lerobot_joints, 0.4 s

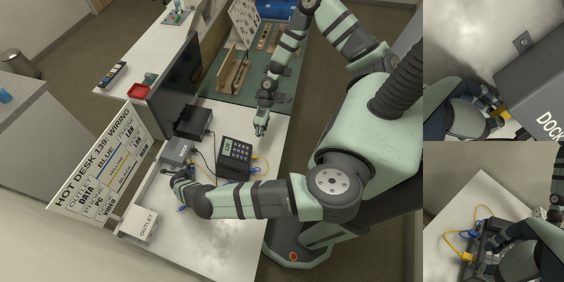R joints 124 13 13 122 -19 -13 -88, 333 -71 186, -16 -1 -99, -3 100 0, 22, tips 13 26 105, 17 57 106, 4 64 105, -8 28 56. L joints 71 33 49 53 -6 -32 80, 589 181 46, 45 -88 -16, 12 -12 99, 7, tips 8 -38 103, 20 -56 106, 2 -58 109, -8 -28 56. Torso joints 807. Base. Camera 168 452 942, 37 -40 -84, -82 -56 -10
{"right_j1.pos": 123.7, "right_j2.pos": 13.0, "right_j3.pos": 12.8, "right_j4.pos": 121.8, "right_j5.pos": -18.9, "right_j6.pos": -13.3, "right_j7.pos": -87.6, "right_grip.pos": 28, "right_thumb_x.pos": 12.7, "right_thumb_y.pos": 25.8, "right_thumb_z.pos": 104.9, "right_index_x.pos": 16.9, "right_index_y.pos": 57.3, "right_index_z.pos": 106.3, "right_middle_x.pos": 3.7, "right_middle_y.pos": 63.9, "right_middle_z.pos": 105.2, "right_ring_x.pos": -8.0, "right_ring_y.pos": 27.6, "right_ring_z.pos": 56.3, "left_j1.pos": 71.0, "left_j2.pos": 32.6, "left_j3.pos": 48.9, "left_j4.pos": 53.3, "left_j5.pos": -5.6, "left_j6.pos": -31.7, "left_j7.pos": 79.7, "left_grip.pos": 8, "left_thumb_x.pos": 8.3, "left_thumb_y.pos": -37.7, "left_thumb_z.pos": 102.6, "left_index_x.pos": 19.7, "left_index_y.pos": -56.2, "left_index_z.pos": 106.2, "left_middle_x.pos": 1.7, "left_middle_y.pos": -58.2, "left_middle_z.pos": 108.8, "left_ring_x.pos": -7.9, "left_ring_y.pos": -27.7, "left_ring_z.pos": 56.2, "t1.pos": 806.9, "forward.pos": 0.0, "left.pos": 0.0, "turn_left.pos": 0.0}

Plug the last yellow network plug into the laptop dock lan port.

{"right_j1.pos": 123.6, "right_j2.pos": 12.9, "right_j3.pos": 12.9, "right_j4.pos": 121.4, "right_j5.pos": -18.9, "right_j6.pos": -13.5, "right_j7.pos": -87.4, "right_grip.pos": 28, "right_thumb_x.pos": 12.7, "right_thumb_y.pos": 25.9, "right_thumb_z.pos": 104.9, "right_index_x.pos": 16.2, "right_index_y.pos": 57.3, "right_index_z.pos": 106.3, "right_middle_x.pos": 3.7, "right_middle_y.pos": 64.4, "right_middle_z.pos": 105.9, "right_ring_x.pos": -7.7, "right_ring_y.pos": 27.3, "right_ring_z.pos": 55.9, "left_j1.pos": 69.3, "left_j2.pos": 28.9, "left_j3.pos": 49.0, "left_j4.pos": 42.1, "left_j5.pos": -5.5, "left_j6.pos": -42.3, "left_j7.pos": 79.4, "left_grip.pos": 0, "left_thumb_x.pos": 16.1, "left_thumb_y.pos": -64.5, "left_thumb_z.pos": 86.9, "left_index_x.pos": 18.0, "left_index_y.pos": -40.4, "left_index_z.pos": 101.1, "left_middle_x.pos": 3.1, "left_middle_y.pos": -42.2, "left_middle_z.pos": 103.2, "left_ring_x.pos": -8.1, "left_ring_y.pos": -27.4, "left_ring_z.pos": 55.9, "t1.pos": 806.9, "forward.pos": 0.1, "left.pos": 0.0, "turn_left.pos": 0.0}
